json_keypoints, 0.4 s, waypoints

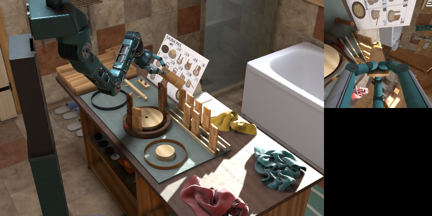R 517 289 1125, 76 -22 -61, 47 -45 75, 9, tips 0 -10 150, 9 5 150, -16 9 153. Base. Camera -20 -1516 2184, 23 79 -56, 96 -29 -1
{"arm": {"points": [426.0, 314.9, 1198.5, 510.5, 295.2, 1114.3, 524.3, 282.0, 1136.4], "thumb": [0.0, -10.2, 149.7], "index": [8.8, 5.1, 149.6], "middle": [-16.0, 9.2, 152.8]}, "base": [0.0, 0.0, 0.000]}

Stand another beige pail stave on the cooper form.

{"arm": {"points": [395.0, 301.0, 1177.1, 493.8, 310.7, 1109.0, 503.7, 311.2, 1126.3], "thumb": [0.0, -5.1, 147.1], "index": [1.3, 0.3, 145.1], "middle": [-0.5, -0.1, 144.5]}}
